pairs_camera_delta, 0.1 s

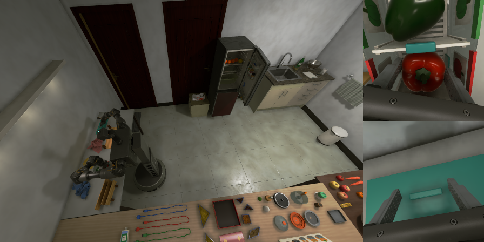R -1309 63 2069, -65 52 56, -10 -79 61, 85. L -967 597 1641, -4 61 79, 5 -79 61, 75. Base. Camera 1702, -3 -61 -79

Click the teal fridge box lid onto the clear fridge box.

R: position x=+1 y=+10 z=+13 rotation rx=+0.1 ry=+0.0 rz=+0.1 | L: position x=+0 y=+0 z=+0 | base forward=+0 left=+0 turn_left=+0.0
